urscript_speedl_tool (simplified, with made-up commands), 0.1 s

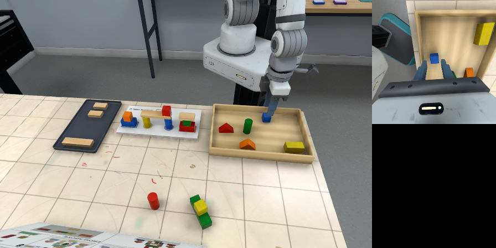R 251 503 566, 0 100 0, -6 0 -100, 36. Base. Camera 566, -3 71 71, 100 4 0

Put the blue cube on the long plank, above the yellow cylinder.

speedl(in_tool([0.001, 0.014, 0.082, 0.00, 0.00, 0.00]), a=5)
rq_move(172)
set_base([0.000, 0.000, 0.00])
